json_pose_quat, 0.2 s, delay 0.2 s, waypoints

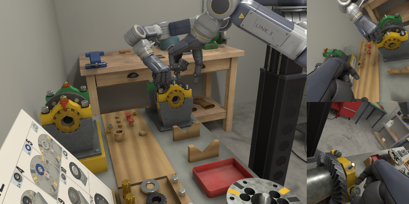R 432 -59 172, 0 0 -100, -60 80 0, 12, tips 16 29 124, 15 68 126, 6 44 74, -10 40 66, -21 39 59. L 438 201 290, 1 0 -100, -50 87 0, 27, tips 15 -17 124, 15 -76 125, 6 -43 74, -10 -40 66, -22 -39 60. Base. Camera 720 835 505, -25 -89 -39, -96 29 -5
{"right": {"position": [0.432, -0.059, 0.172], "rotation": [0.001, -0.318, 0.948, 0.000], "gripper": 0.012, "thumb": [0.016, 0.029, 0.124], "index": [0.015, 0.068, 0.126], "middle": [0.006, 0.044, 0.074], "ring": [-0.010, 0.040, 0.066], "little": [-0.021, 0.039, 0.059]}, "left": {"position": [0.438, 0.201, 0.290], "rotation": [0.003, -0.259, 0.966, 0.000], "gripper": 0.027, "thumb": [0.015, -0.017, 0.124], "index": [0.015, -0.076, 0.125], "middle": [0.006, -0.043, 0.074], "ring": [-0.010, -0.040, 0.066], "little": [-0.022, -0.039, 0.060]}, "base": [0.000, 0.000, 0.000]}

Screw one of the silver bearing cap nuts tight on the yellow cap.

{"right": {"position": [0.438, -0.055, 0.171], "rotation": [-0.001, -0.478, 0.878, 0.001], "gripper": 0.010, "thumb": [0.015, 0.029, 0.124], "index": [0.015, 0.065, 0.125], "middle": [0.006, 0.044, 0.073], "little": [-0.022, 0.039, 0.059]}, "left": {"position": [0.439, 0.201, 0.289], "rotation": [-0.001, -0.262, 0.965, 0.001], "middle": [0.006, -0.043, 0.073], "ring": [-0.009, -0.040, 0.066], "little": [-0.021, -0.039, 0.059]}}
